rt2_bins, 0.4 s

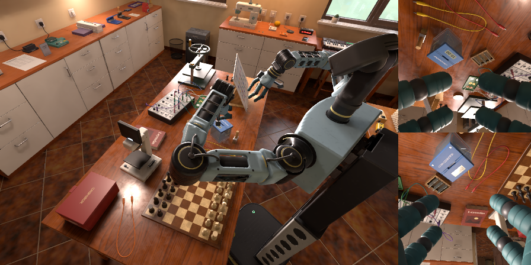R 441 -137 1146, 32 30 -90, -68 73 0, 48, tips 19 -32 131, 19 32 131, -19 32 131, -19 -32 131. L 437 134 1146, 32 -30 -90, 68 73 0, 20, tips 19 18 109, 19 -18 109, -19 -18 109, -19 18 109. Base. Camera -9 654 1734, 50 -48 -72, -65 -76 5

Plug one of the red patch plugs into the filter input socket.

0 128 128 128 128 128 128 145 128 128 128 128 128 128 128 128 128 128 128 128 123 89 66 157 168 184 209 128 128 128 128 128 128 128 128 128 128 128 128 128 128 128
